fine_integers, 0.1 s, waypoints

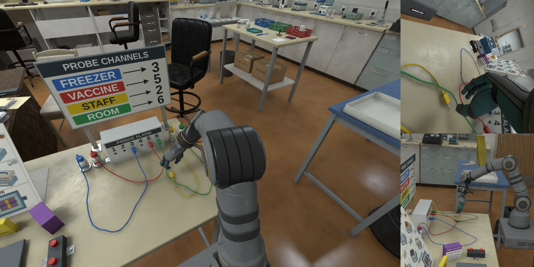R 463 0 76, 30 2 -95, -8 100 0, 21, tips 13 23 104, 20 56 105, 5 56 106. Base. Camera 14 119 622, 67 -35 -66, -47 -88 0
46268,13,7583,-1066,28357,194,2072,1263,2264,10434,1991,5594,10537,502,5598,10553,0,0,0

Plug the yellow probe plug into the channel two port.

45201,-198,5973,-661,28439,188,2061,1261,2184,10437,1993,5587,10539,505,5590,10556,11,-3,-6
